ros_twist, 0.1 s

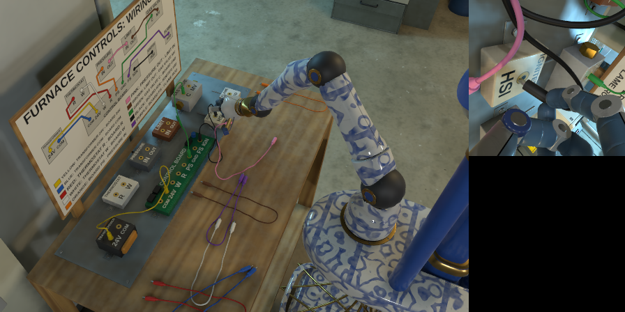R 670 -243 907, 76 -24 -60, 57 -17 80, 14, tips 0 28 101, 7 4 143, -8 4 143. Base. Camera 127 798 2071, 26 -58 -77, -91 -42 1

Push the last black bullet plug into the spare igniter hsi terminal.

twist: {linear: {x: 0.003, y: 0.000, z: 0.005}, angular: {x: 0.00, y: 0.00, z: 0.00}}
gripper: {position: 0.014}
thumb: {thumb_x: 0.000, thumb_y: 0.000, thumb_z: 0.000}
index: {index_x: 0.000, index_y: 0.000, index_z: 0.000}
middle: {middle_x: 0.000, middle_y: 0.000, middle_z: 0.000}
cmd_vel: {linear: {x: 0.000, y: 0.000}, angular: {z: 0.00}}
